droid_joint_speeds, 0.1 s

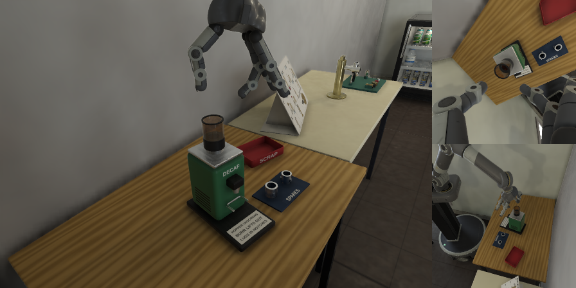R joints 23 32 -9 82 1 78 86, 640 -238 347, 17 23 -96, -83 -49 -26, 68, tips 0 -47 176, 30 123 158, 0 44 178, -30 123 158. Torso joints 720. Camera 420 292 544, 36 -78 -51, -92 -39 -6

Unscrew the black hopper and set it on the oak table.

[-0.45, 0.18, -0.28, -0.19, -0.35, 0.01, 0.88, 0.56, 0.000, 0.000, 0.000, 0.000, 0.000, 0.000, 0.000, 0.000, 0.000, 0.000, 0.000, 0.000, 0.000]
